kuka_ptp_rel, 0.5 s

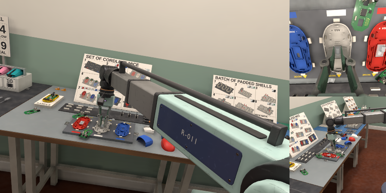R joints 59 87 147 144 4 -94 -149, 439 -607 835, 0 15 -99, 100 1 0, 13. Torso joints 613. Camera 290 207 1275, -2 -94 -33, -99 -3 16

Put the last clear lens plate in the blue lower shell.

PTP_REL {A1 1.62, A2 1.74, A3 6.0, A4 6.0, A5 -1.39, A6 0.43, A7 4.69}
GRIP(24.1)
